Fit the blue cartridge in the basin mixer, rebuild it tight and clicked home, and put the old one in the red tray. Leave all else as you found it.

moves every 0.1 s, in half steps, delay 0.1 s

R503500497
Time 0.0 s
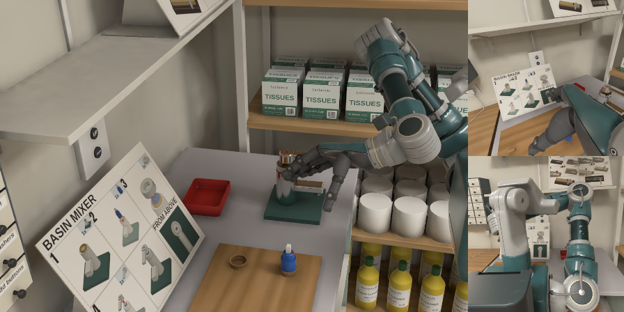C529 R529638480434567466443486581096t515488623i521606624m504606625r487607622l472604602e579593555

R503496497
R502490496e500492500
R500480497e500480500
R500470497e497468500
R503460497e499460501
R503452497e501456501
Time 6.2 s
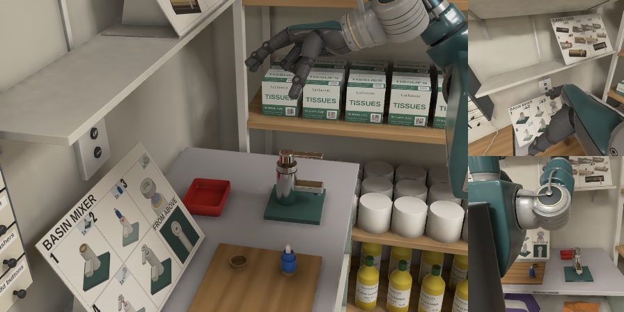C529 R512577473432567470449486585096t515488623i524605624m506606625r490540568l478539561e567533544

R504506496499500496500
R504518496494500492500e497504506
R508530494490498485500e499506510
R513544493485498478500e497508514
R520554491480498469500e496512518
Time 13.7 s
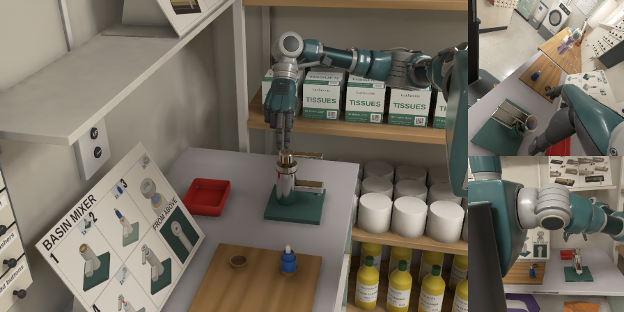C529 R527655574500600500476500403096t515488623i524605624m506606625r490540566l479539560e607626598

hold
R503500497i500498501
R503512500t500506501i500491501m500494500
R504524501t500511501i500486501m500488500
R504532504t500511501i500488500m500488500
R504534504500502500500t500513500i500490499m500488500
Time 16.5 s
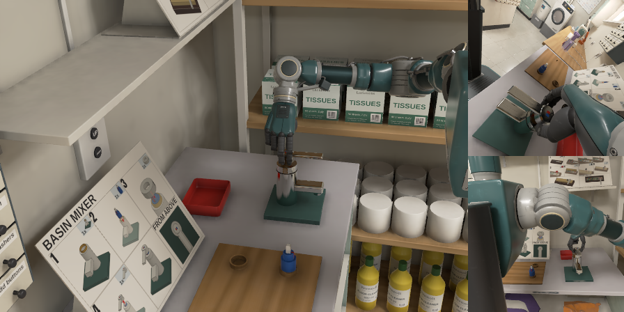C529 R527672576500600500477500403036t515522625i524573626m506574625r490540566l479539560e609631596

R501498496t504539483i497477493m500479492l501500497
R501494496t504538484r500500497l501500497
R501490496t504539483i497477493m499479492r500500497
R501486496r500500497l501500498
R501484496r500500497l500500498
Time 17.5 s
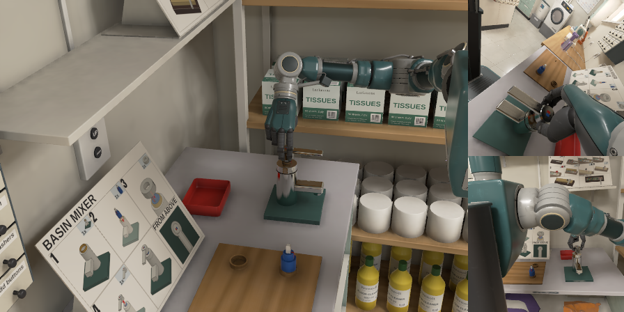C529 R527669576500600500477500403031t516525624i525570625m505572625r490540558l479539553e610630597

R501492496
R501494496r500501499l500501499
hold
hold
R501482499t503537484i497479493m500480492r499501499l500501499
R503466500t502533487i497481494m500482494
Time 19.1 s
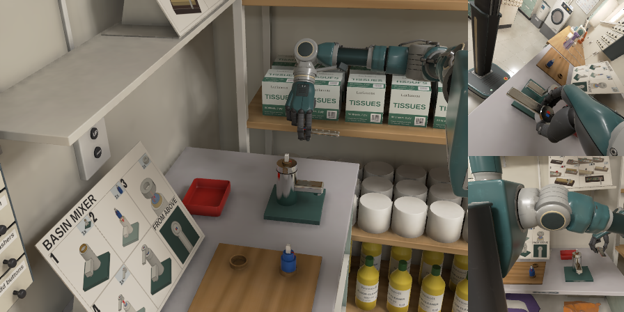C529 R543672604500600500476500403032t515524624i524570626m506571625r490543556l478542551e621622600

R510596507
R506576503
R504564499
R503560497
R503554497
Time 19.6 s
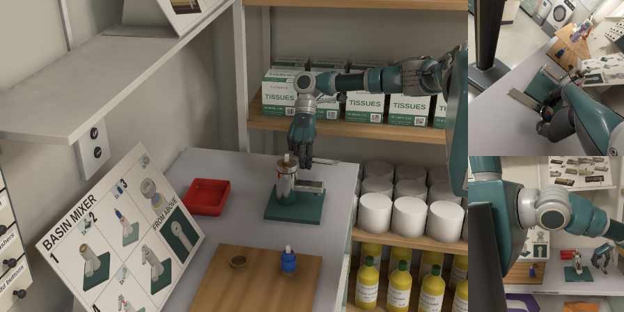C529 R544696606500600500476500403032t515524624i524570626m506571625r490543556l478542551e618631597

R503544497
R503524497
hold
hold
hold
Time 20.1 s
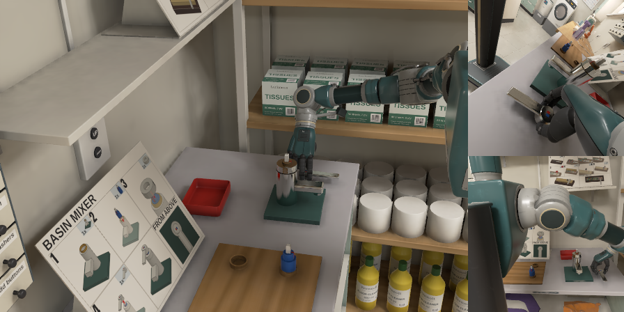C529 R544705607500600500476500403032t515524624i524570626m506571625r490543556l478542551e616635595

hold
R500498497
R501502496
R501506496
R503508497
R500508497
R501508496
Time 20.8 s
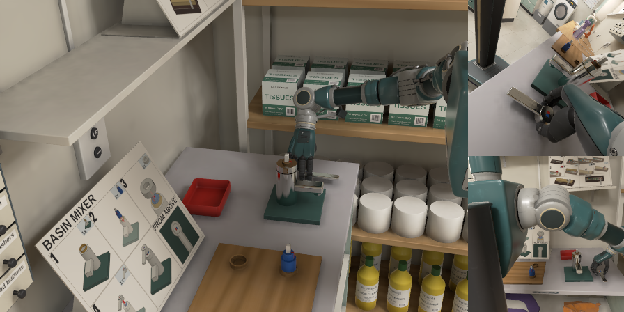C529 R544706607500600500475500403032t515524624i524570626m506571625r490543556l478542551e615636594

R501508496
R503508497
R503498497
hold
hold
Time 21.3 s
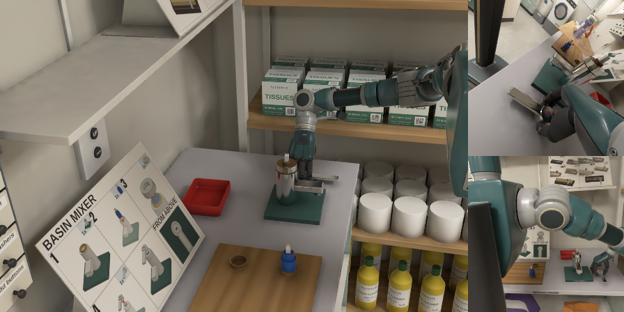C529 R544707606499600500476500403032t515524624i524570625m506571625r490543556l478542551e614637594

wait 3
Rt502514497i499492498m500493498
R501498499500498500500t500501500i500499500m500499500
Rt500499500i500501500m500501500
R503494497500500500500t500499500i500502500m500502500
R503474497t500499500i500502500m500502500
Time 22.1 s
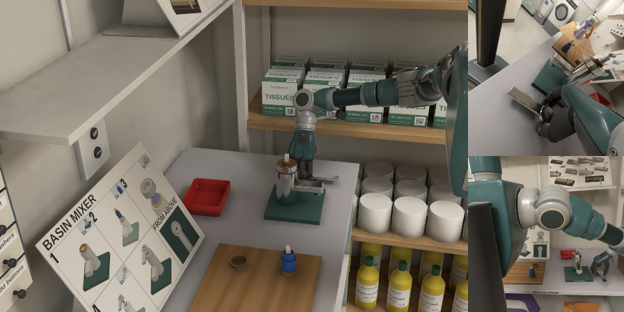C529 R544707606500600500476500403035t515522625i525571626m506572625r490543556l478542551e614637594

R500448497500504500500t500498500i500502500m500503500
R496422493500518500500t500492500i499507500m500507500r500499502l500499501
R496410487500538500500t500487500i499512500m500512500r500498506l501498505
R491408480503570500500t500484500i499516500m500516500r500499504l501499504
R487412473501594501500t500484500i500517500m500517500r500497504l501498504e587396525
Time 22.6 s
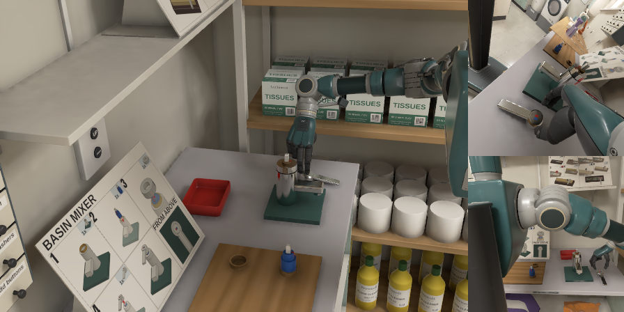C529 R543694605500600500464500407050t515514625i524579626m506580626r490542558l478541552e621630597

R485418469500602503500m500511500r500498504l500499504
R484424468499598501500m500504499l500499504
R484436471499586501500
R485448475500570503500r500500502l501500502
R490458479500558503500r500501501
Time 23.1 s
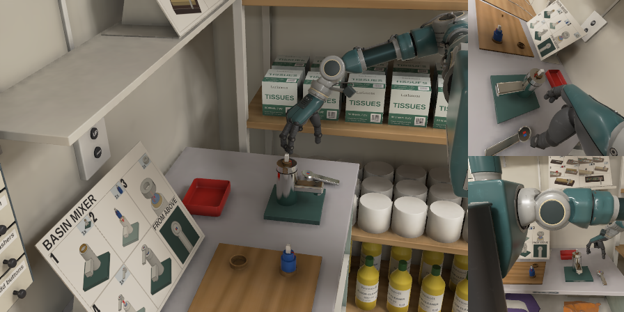C529 R540675599501600501408501460082t515498625i524596626m506595625r490539564l478539558e637600602

R491460480499554501500r500501501
R493464479499554501500m500500501r500501501
R490472476499556501500e504504499
R488478475499558501500e511546503
R487480476499560501500
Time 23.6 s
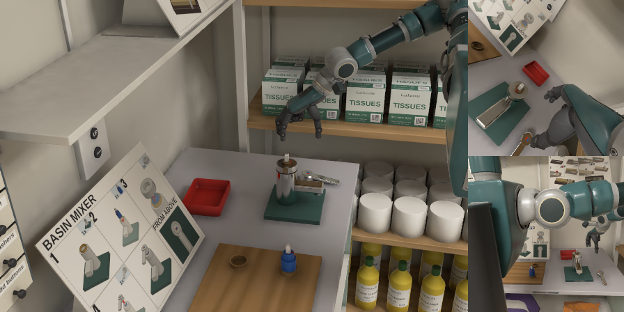C529 R538666594501600501400501508082t515498625i524596626m506595625r490540566l479539560e637586601

R485484475500566500500
R484498468501580499500
R480502461500592500500e429650496
R477504455500600500500e391640486
R475502454501600499500e368624472
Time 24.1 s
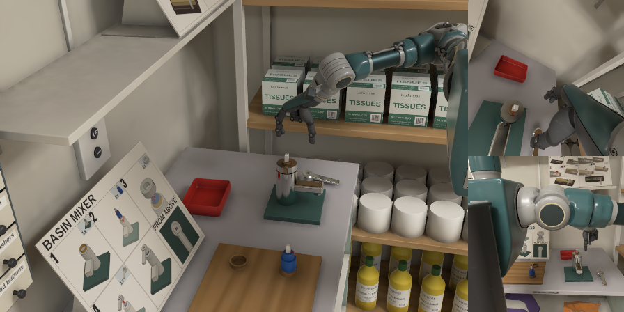C529 R534664588500600499424500565082t515498625i524596626m506595626r490540566l479539560e631613601

R481502459501580499500
R490502470500558497500
R495504479500542497500e440520484
R495504479500538497500e442468505
R491502480501536499500e441424521
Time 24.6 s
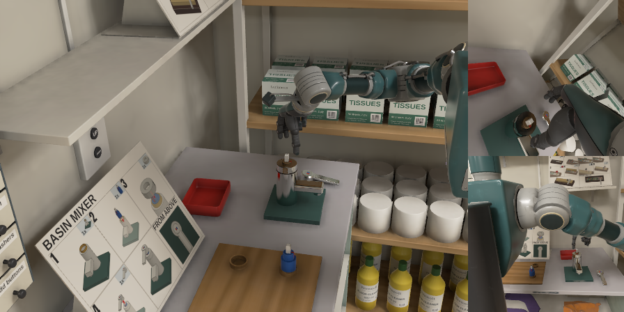C529 R529664580499600500477500597082t515498625i524596626m506595626r490540566l479539560e606633595

R490500482500538500500e439408519
R491500480499540499500e441412512
R496498485499532499500e456436505
Re479466502
hold
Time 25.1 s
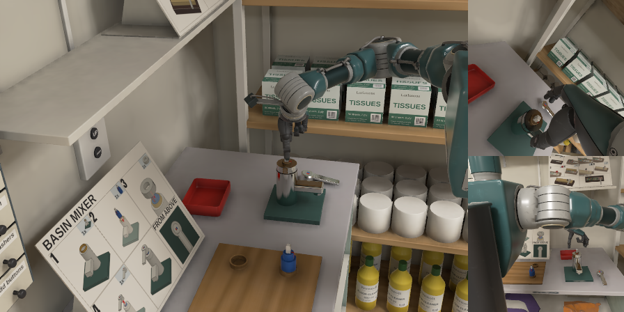C529 R527665576500600500509500600082t515498625i524596626m506595626r490540566l479539560e592614598

hold
hold
R500520497t500502500i500498500m500497500e500500500
R499540496t500503500i500497500m500496500e500502500
R501548496m500496500e499504499
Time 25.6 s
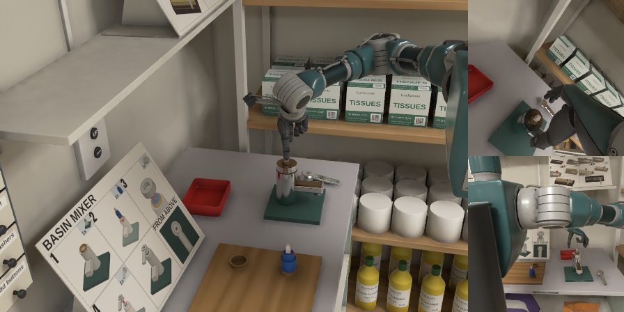C529 R527666576500600500510500599081t515499625i524595626m506595626r490540566l479539560e591613598

R501542496501500501500t500503500i500497500m500495500
R503536497t499503500i500497500m500495500
R503530497m500495500
R501518496t500503500i500497500m500495500
R500506497500498500500i500497500m500495500
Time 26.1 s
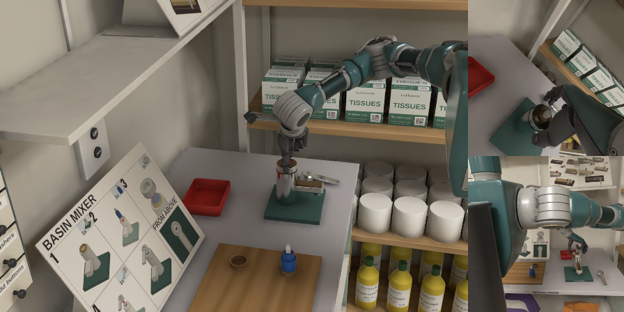C529 R527677576500600500511500599071t515503625i524590626m506587626r490540566l479539560e590616597

Rm500495500
R501498499500500500500t500503500i500497500m500495500
Ri500497500m500494500
Ri500497500m500494500
Rt500503500i500497500m500499500
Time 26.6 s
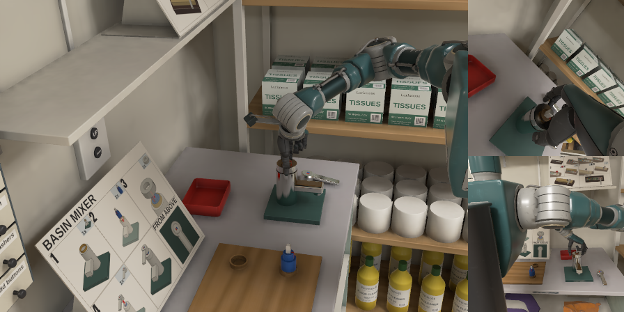C529 R527678576500600500510500599061t515507625i524586626m506580626r490540566l479539560e590616597

R501498496i500497499m500500499
Rt500503499i500496499
Rt500503500i500495500
Rt500504500i500495501
Rt500505500i500495500
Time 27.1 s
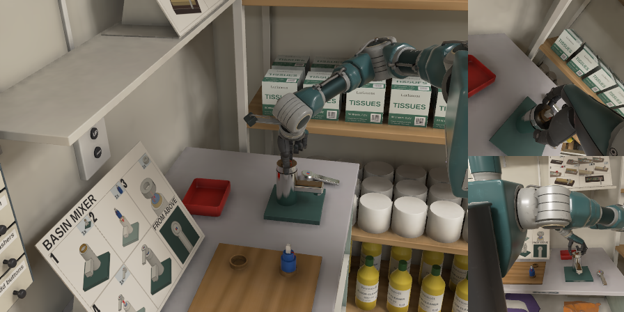C529 R527677576500600500510500599054t515511624i524580625m506580625r490540566l479539560e590616597

Ri500495500m501500500
R501498496500496500500t500504500i500499500
R501498496500476500500t500507499i499496499m500496499
R501498499500452500500t501523496i499488498m499488497r500500498l500500498
R501498499500420500500t503537489i498479495m499480494r500500497
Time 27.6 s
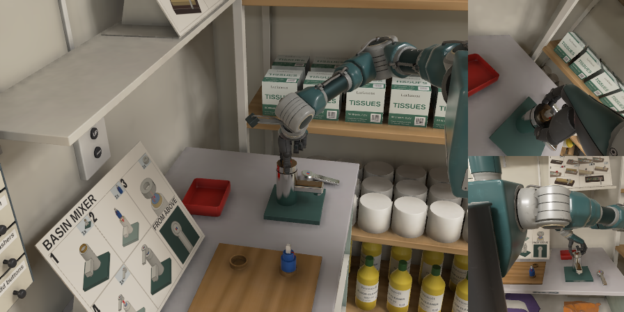C529 R527677576500600500500500600048t515516624i524578625m506580625r490540566l479539560e591616598

R501498499501396501500t504540487i498478495m500479494l501500497
R501498499501382501500t504542485i498477494m500479493r500500497
R501496499500380500500t505542485r500500497l501501497
R501498499500388500500
R503498500500394500500i497477494r500500497l500500498
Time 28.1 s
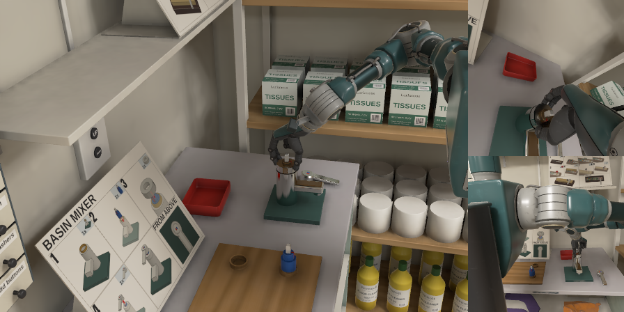C529 R527678576501600500421501561044t515517624i525576625m506577625r490540561l479540556e612609603

R503498500500406500500l500500498
R500498500499420501500r500501497l500500498
R500498500499428501500
R501498501500432500500m500480494r500501498l500501498
R500500500500434500500
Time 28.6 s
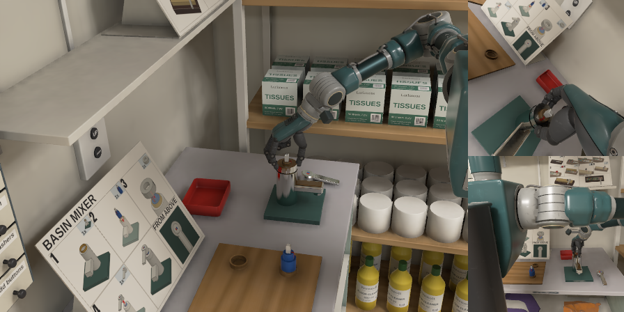C529 R527677576501600500400501491044t516517624i524576625m505577625r490541558l479540553e625603603

R500500500500434500500
R501500499499434499500t502542485r499501499l500501499
R501500499499428499500
R501500499499418499500e455508501
R501500499499408499500t501541485i497476494r500501499
